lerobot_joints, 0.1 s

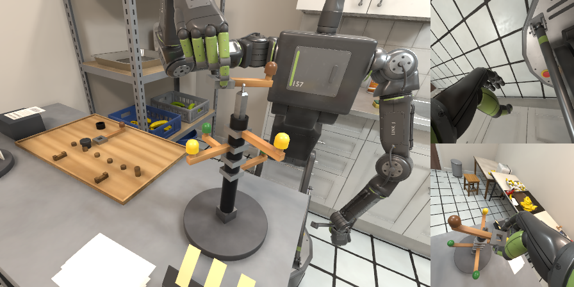R joints 84 39 -37 84 84 -98 10, 532 -195 1229, -10 20 -98, 83 56 2, 21, tips 17 21 124, 16 71 125, 7 45 63, -10 43 56, -22 42 51. L joints 22 21 -119 43 68 -42 68, 43 283 462, -87 5 -49, -47 -40 79, 50, tips 15 -14 125, 21 -79 126, 4 -80 125, -12 -80 122, -28 -82 109. Torso joints 458. Base. Camera 910 -71 1327, -82 -26 -51, -34 94 7
{"right_j1.pos": 83.5, "right_j2.pos": 38.6, "right_j3.pos": -37.4, "right_j4.pos": 83.5, "right_j5.pos": 84.4, "right_j6.pos": -97.6, "right_j7.pos": 10.3, "right_grip.pos": 22, "right_thumb_x.pos": 16.7, "right_thumb_y.pos": 21.4, "right_thumb_z.pos": 124.2, "right_index_x.pos": 16.5, "right_index_y.pos": 70.7, "right_index_z.pos": 125.3, "right_middle_x.pos": 6.6, "right_middle_y.pos": 44.9, "right_middle_z.pos": 62.9, "right_ring_x.pos": -10.0, "right_ring_y.pos": 42.8, "right_ring_z.pos": 55.8, "right_little_x.pos": -21.9, "right_little_y.pos": 41.9, "right_little_z.pos": 50.5, "left_j1.pos": 21.5, "left_j2.pos": 20.9, "left_j3.pos": -118.7, "left_j4.pos": 42.7, "left_j5.pos": 68.1, "left_j6.pos": -42.2, "left_j7.pos": 67.6, "left_grip.pos": 52, "left_thumb_x.pos": 15.0, "left_thumb_y.pos": -14.5, "left_thumb_z.pos": 124.6, "left_index_x.pos": 21.0, "left_index_y.pos": -79.2, "left_index_z.pos": 125.6, "left_middle_x.pos": 4.0, "left_middle_y.pos": -79.6, "left_middle_z.pos": 125.3, "left_ring_x.pos": -12.4, "left_ring_y.pos": -79.6, "left_ring_z.pos": 121.7, "left_little_x.pos": -27.6, "left_little_y.pos": -82.1, "left_little_z.pos": 109.5, "t1.pos": 458.1, "forward.pos": 0.0, "left.pos": 0.0, "turn_left.pos": 0.0}

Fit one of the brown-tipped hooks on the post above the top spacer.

{"right_j1.pos": 87.2, "right_j2.pos": 32.4, "right_j3.pos": -38.8, "right_j4.pos": 75.7, "right_j5.pos": 84.8, "right_j6.pos": -98.4, "right_j7.pos": 4.7, "right_grip.pos": 7, "right_thumb_x.pos": 18.4, "right_thumb_y.pos": 49.4, "right_thumb_z.pos": 116.1, "right_index_x.pos": 19.3, "right_index_y.pos": 43.6, "right_index_z.pos": 115.9, "right_middle_x.pos": 6.6, "right_middle_y.pos": 45.0, "right_middle_z.pos": 63.0, "right_ring_x.pos": -10.4, "right_ring_y.pos": 42.4, "right_ring_z.pos": 55.9, "right_little_x.pos": -21.4, "right_little_y.pos": 41.6, "right_little_z.pos": 50.7, "left_j1.pos": 21.5, "left_j2.pos": 20.9, "left_j3.pos": -118.7, "left_j4.pos": 42.7, "left_j5.pos": 68.0, "left_j6.pos": -42.2, "left_j7.pos": 67.7, "left_grip.pos": 52, "left_thumb_x.pos": 15.5, "left_thumb_y.pos": -13.9, "left_thumb_z.pos": 124.2, "left_index_x.pos": 21.0, "left_index_y.pos": -79.3, "left_index_z.pos": 125.6, "left_middle_x.pos": 4.1, "left_middle_y.pos": -78.9, "left_middle_z.pos": 125.4, "left_ring_x.pos": -12.4, "left_ring_y.pos": -79.5, "left_ring_z.pos": 121.7, "left_little_x.pos": -27.5, "left_little_y.pos": -82.0, "left_little_z.pos": 109.5, "t1.pos": 458.1, "forward.pos": 0.0, "left.pos": -0.1, "turn_left.pos": 0.0}
